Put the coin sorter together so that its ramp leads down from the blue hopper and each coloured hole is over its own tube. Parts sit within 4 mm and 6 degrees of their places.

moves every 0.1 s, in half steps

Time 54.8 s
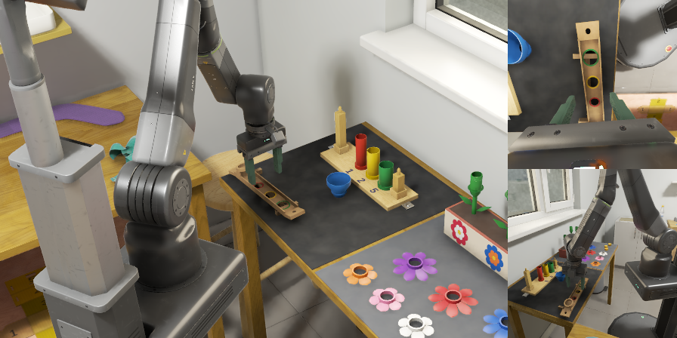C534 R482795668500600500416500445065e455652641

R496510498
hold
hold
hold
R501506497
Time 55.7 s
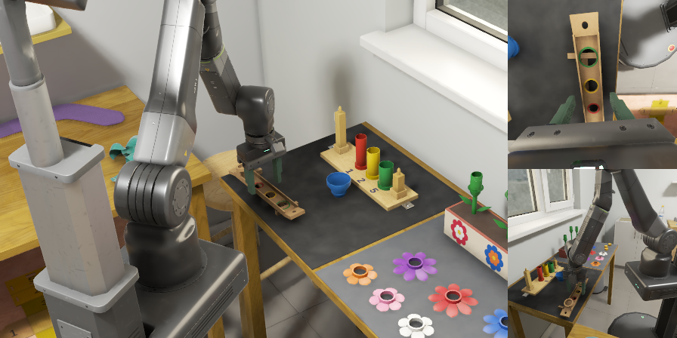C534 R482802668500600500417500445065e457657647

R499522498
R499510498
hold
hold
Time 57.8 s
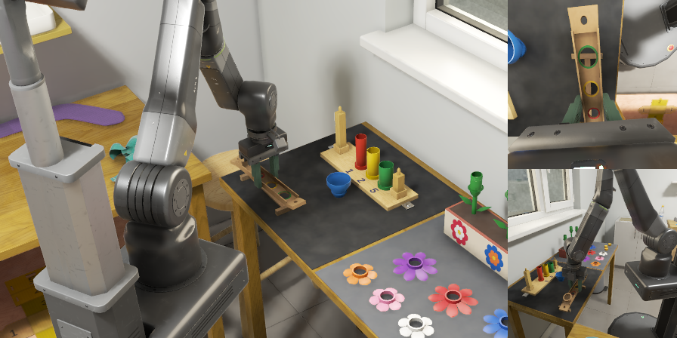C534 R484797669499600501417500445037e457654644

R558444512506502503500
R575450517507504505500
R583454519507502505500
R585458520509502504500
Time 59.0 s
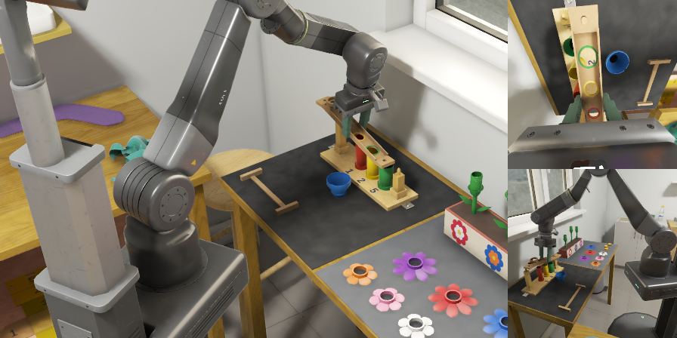C534 R540775682488597520413500451037e484658631

R557500511504502502500
R533508509
R514512504502500499500
R503508501502500499500
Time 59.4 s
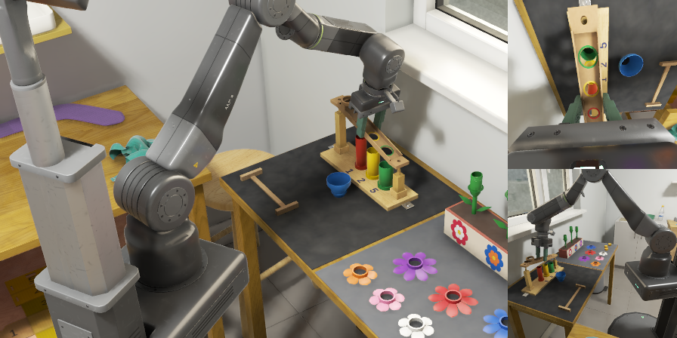C534 R546777683487597522413500451037e490663632

hold
hold
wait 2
R495498499
hold
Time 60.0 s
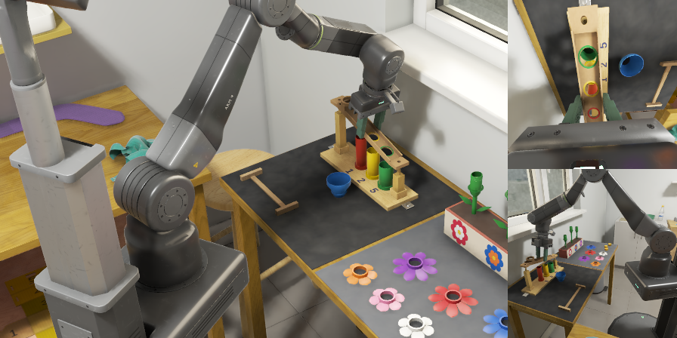C534 R546777683488597522413500451037e490663632

hold
hold
R498500501
R498504501
R499508498
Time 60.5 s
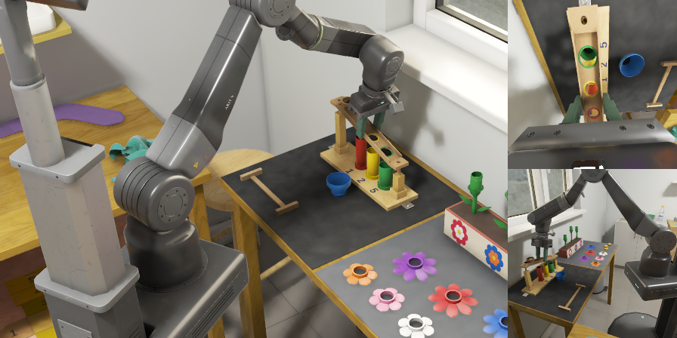C534 R546778684488597522413500451037e490663632

R499508498
R497508499
R497508499
R497508499
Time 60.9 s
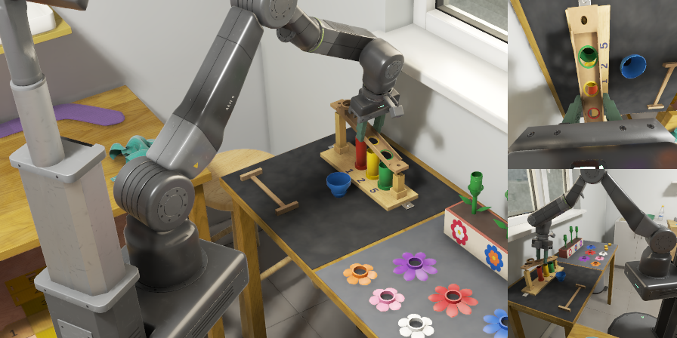C534 R546780684488597522413500451037e491664633

R499508498
R499508498
R497508499
R497506499
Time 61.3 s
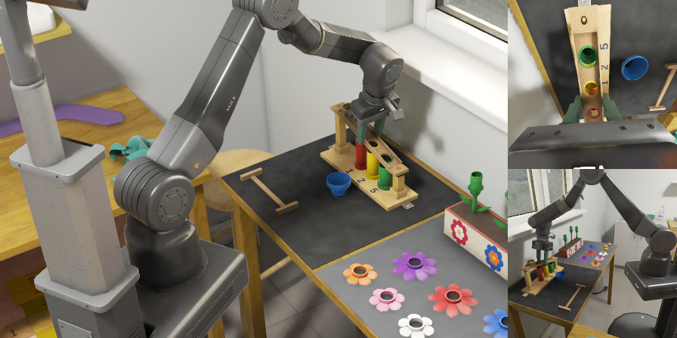C534 R546782684488597522413500451037e492665634

R497506499
R499508498
R499508498
R497506499
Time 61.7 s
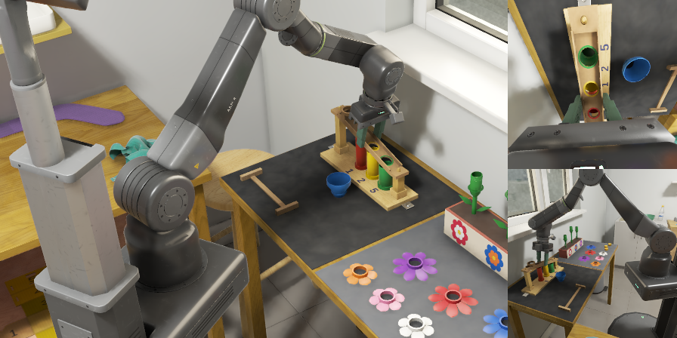C534 R546784683488597522413500451037e492666634

hold
R497502499
hold
hold
R497500499500500500522
R497498499
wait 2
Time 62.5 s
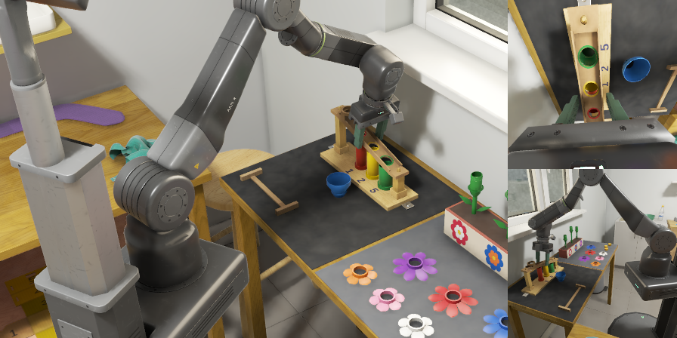C534 R546784683488597522413500451059e492666634

hold
hold
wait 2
R497488499
R497474499
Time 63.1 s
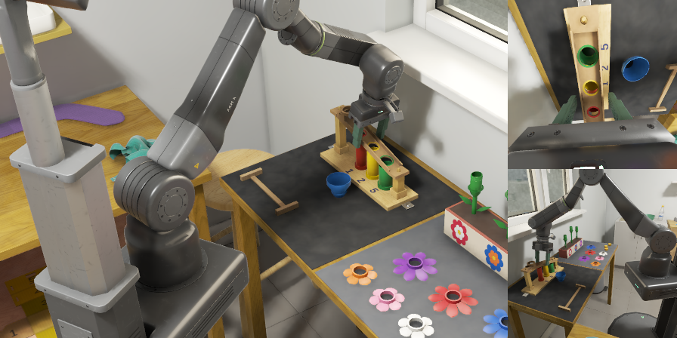C534 R546783683488597522413500451059e492666634

R496454498
R494440494497500499523
R475446477493500495500
R455466462489500493500
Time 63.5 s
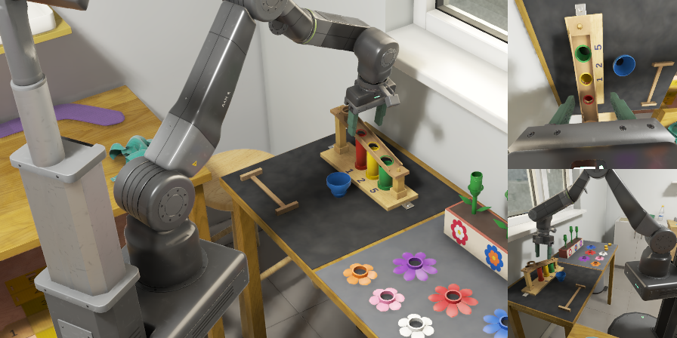C534 R543772680490598518413500451078e487659630

R436496445483500491500
R429526437480500489500
R433554444479500487500
R448572454482500489500
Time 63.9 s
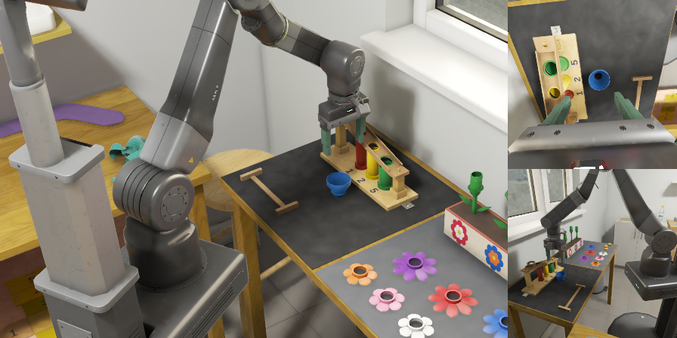C534 R529779668498600504413500451082e478653629

R470578471487500494500
R488572488
R496552498
R499530498
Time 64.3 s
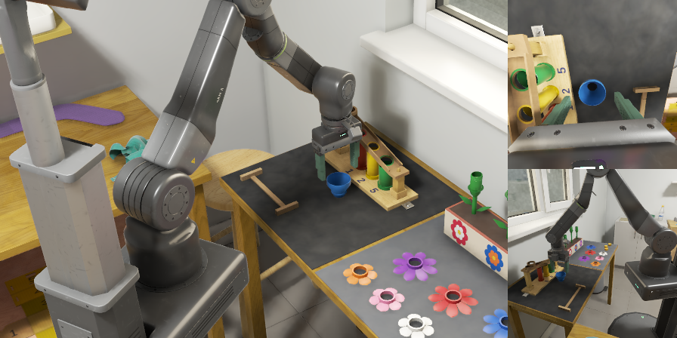C534 R526793666500600500413500451082e480659636

R499512498
R499504498
hold
hold
R497506499
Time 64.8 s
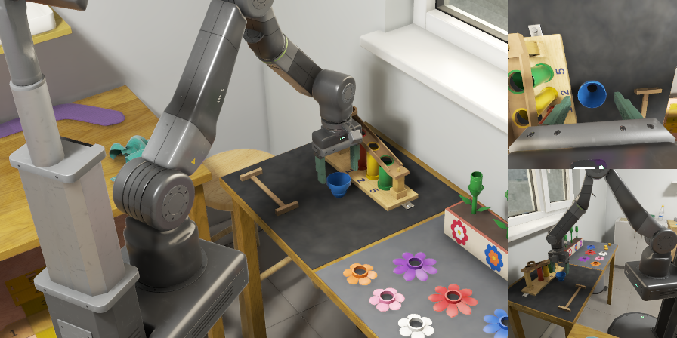C534 R526794666500600500413500451082e481660637

R498516501
R500530500
R499540498
R499536498
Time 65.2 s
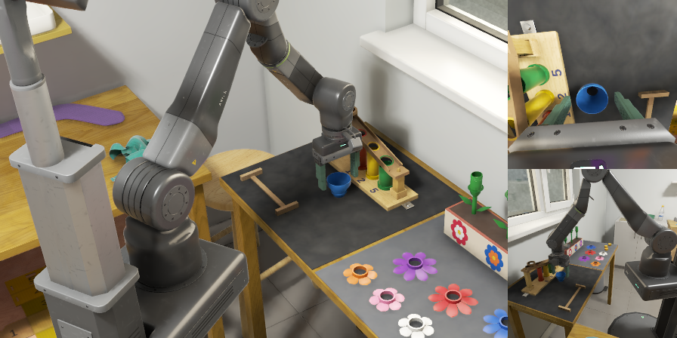C534 R526801666500600500413500451082e484664639

R497522499
R499510498
R499502498
hold
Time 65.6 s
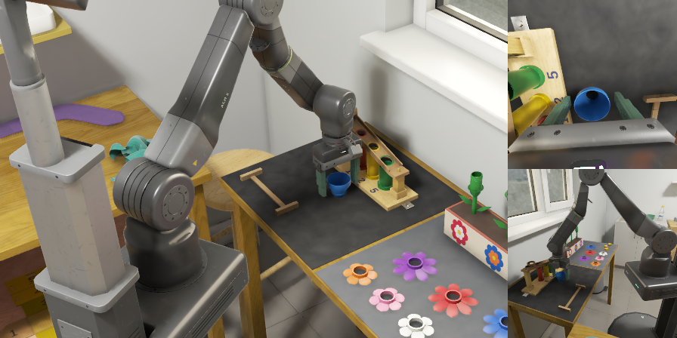C534 R526804666500600500413500451082e485666641

R497498499500500500470
hold
hold
hold
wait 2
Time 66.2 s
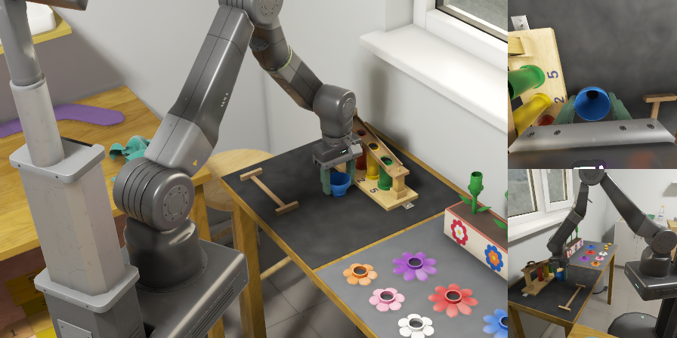C534 R526804666500600500413500451058e485666641

hold
hold
hold
R500498500500500500490
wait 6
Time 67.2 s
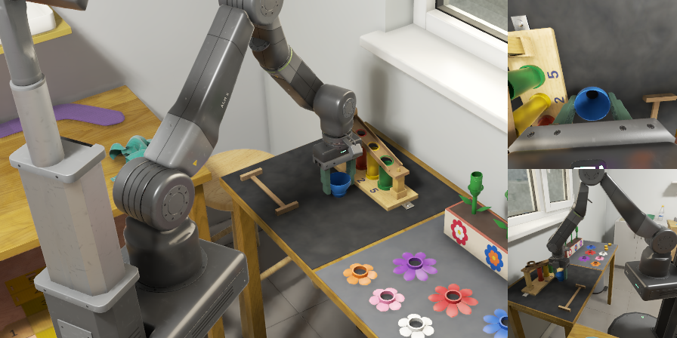C534 R526804666500600500413500451057e485666641

R499488498
R499474498
R497452499
R498432501
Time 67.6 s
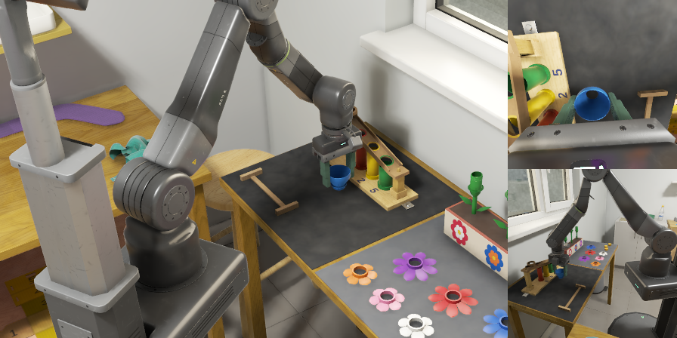C534 R526796666500600500413500451057e483662638

R503414512
R507404528
R512404544
R515410558
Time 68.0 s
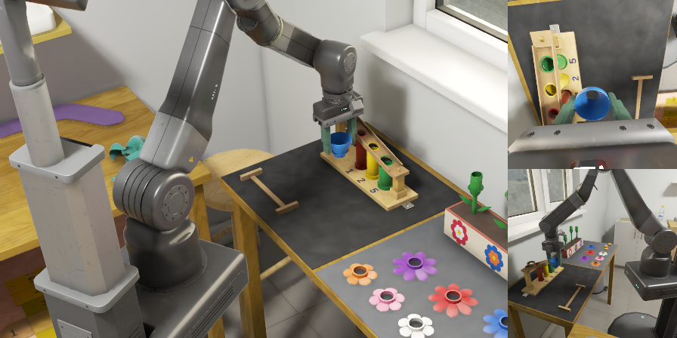C534 R528776673500600500413500451057e476654632

R519420568
R521428576
R522438582
R523450584
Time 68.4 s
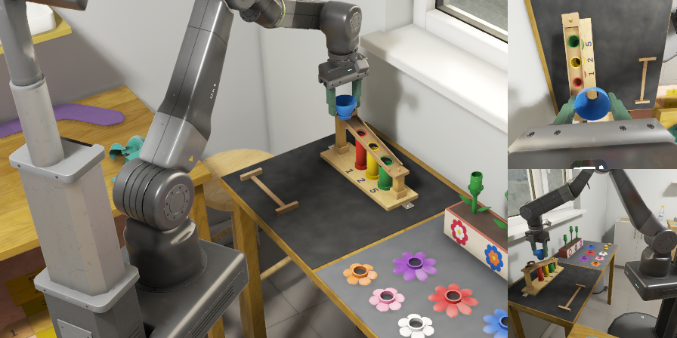C534 R533761690500600500413500451057e474655635

R519476572
R514500556
R509514532
R502518511
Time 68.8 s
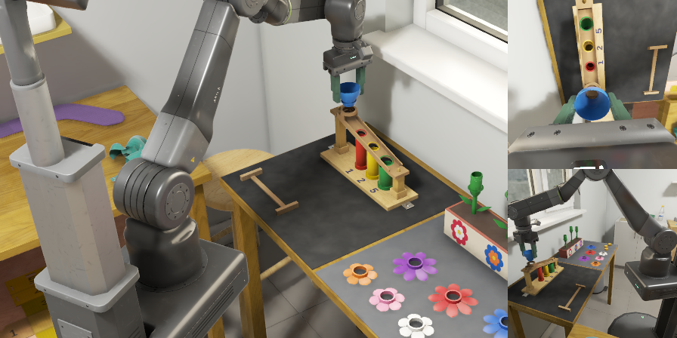C534 R536762701500600500413500451057e477662642

R498512501
hold
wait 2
R499500498
R499504498
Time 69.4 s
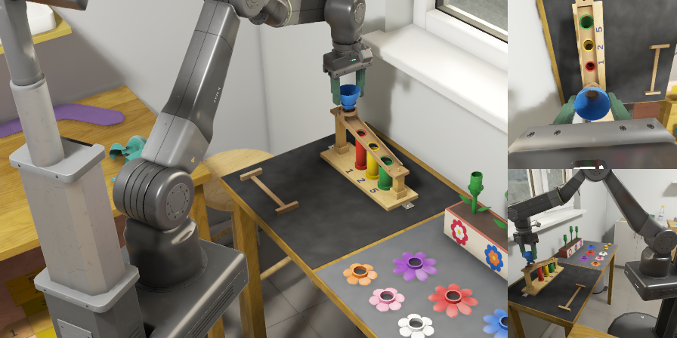C534 R536763701500600500413500451057e477663643

R499506498
R499506498
R499506498
R499508498
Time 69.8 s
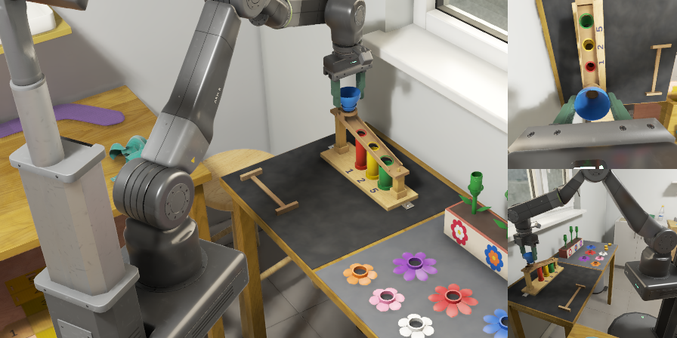C534 R536765701500600500413500451057e477663643

R499508498
R499508498
R499508498
R499508498
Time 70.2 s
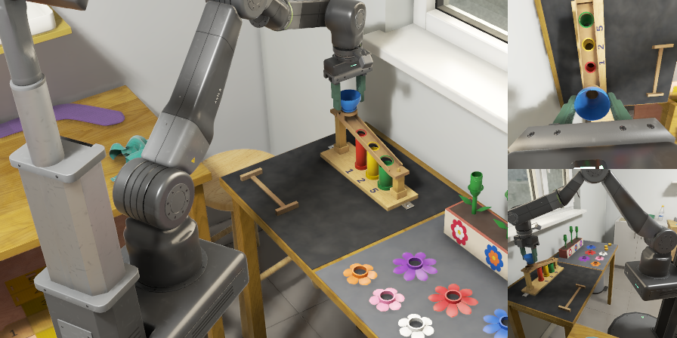C534 R536767701500600500413500451057e478664644

R499506498
hold
hold
R499500498500500500518
hold
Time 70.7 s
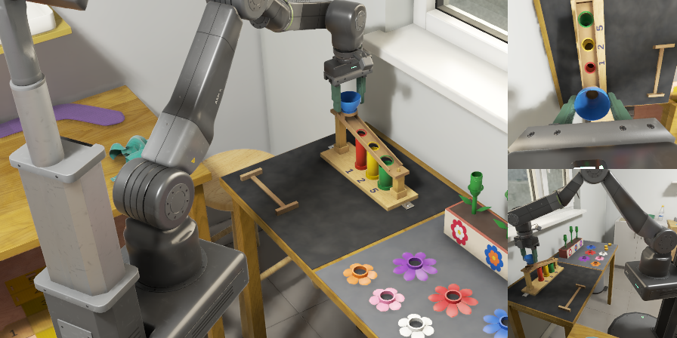C534 R536768701499600500413500451057e478664644

R497498499
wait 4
R499498498
hold
hold
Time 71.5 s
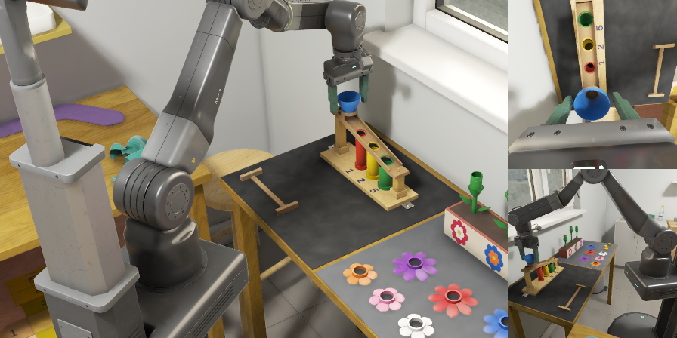C534 R536768701500600500413500451075e478664644

R499490498
R499478498
R499460498
R495446496
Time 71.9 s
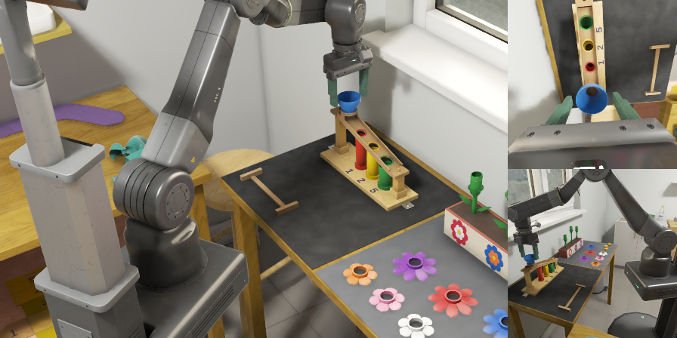C534 R536762701500600500413500451075e477663643

R485436483
R474436467
R459442450
R450452439
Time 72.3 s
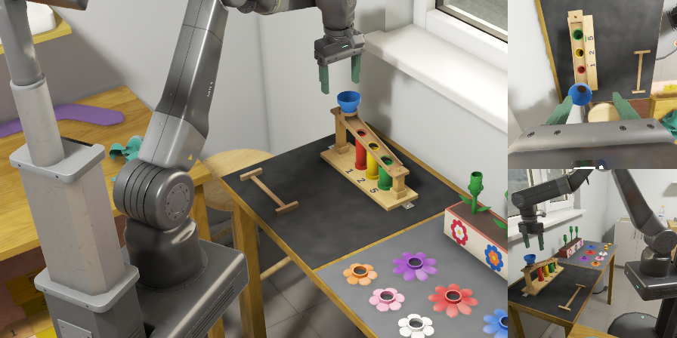C534 R530749693500600500413500451075e471653635

R452464442
R461474453
R473482469
R484486481
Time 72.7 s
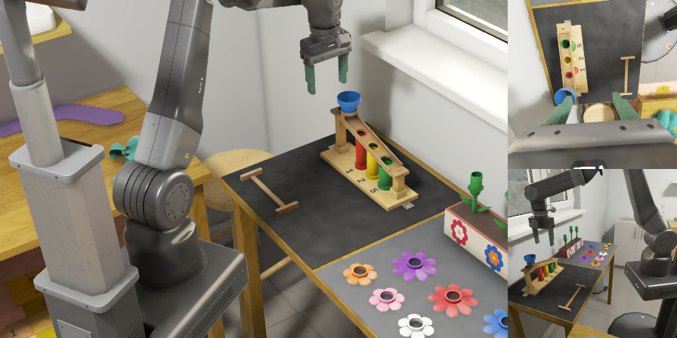C534 R523744684500600500413500451075e464644625

hold
R498496497
R499498498
hold
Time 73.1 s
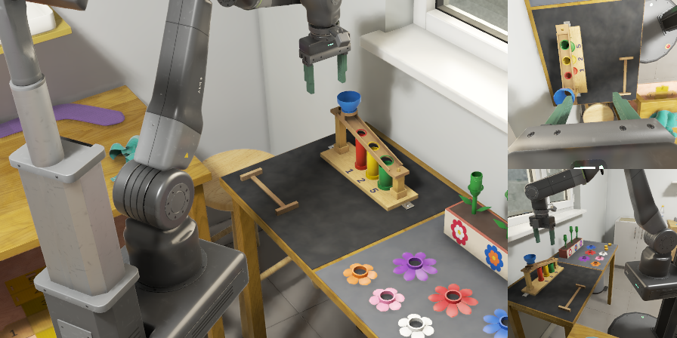C534 R522743683500600500413500451075e464644624

hold
hold
hold
hold
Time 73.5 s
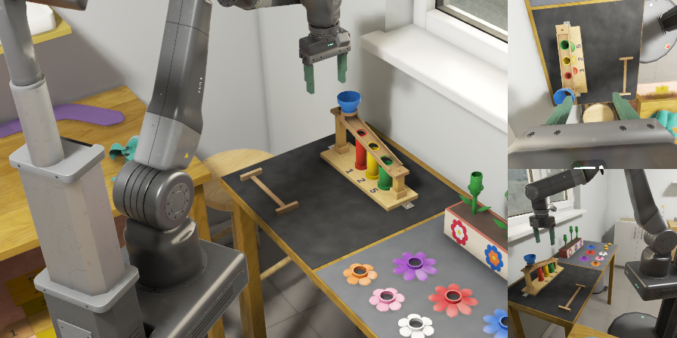C534 R522743683500600500413500451075e464644624

done
